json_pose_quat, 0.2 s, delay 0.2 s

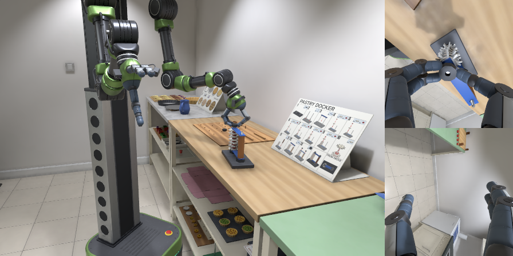R 533 -537 375, 74 -50 -45, 37 -25 89, 126, tips 0 -75 146, 12 74 147, -12 74 147. L 552 118 153, 0 0 -100, 100 0 0, 21, tips 0 19 129, 12 -19 130, -12 -19 131. Base. Camera 966 -1069 482, -46 85 -26, 88 48 1
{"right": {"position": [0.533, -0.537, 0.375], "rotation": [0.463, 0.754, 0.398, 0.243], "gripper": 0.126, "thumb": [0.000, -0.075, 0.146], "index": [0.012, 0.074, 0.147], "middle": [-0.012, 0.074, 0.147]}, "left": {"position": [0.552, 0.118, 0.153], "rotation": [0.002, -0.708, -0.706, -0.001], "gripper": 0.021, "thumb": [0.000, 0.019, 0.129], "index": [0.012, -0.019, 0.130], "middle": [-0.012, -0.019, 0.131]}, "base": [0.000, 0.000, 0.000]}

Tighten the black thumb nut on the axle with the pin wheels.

{"left": {"position": [0.551, 0.118, 0.153], "rotation": [0.000, -0.580, -0.814, 0.003], "gripper": 0.025, "thumb": [0.000, 0.022, 0.129], "index": [0.012, -0.021, 0.130], "middle": [-0.012, -0.021, 0.131]}}
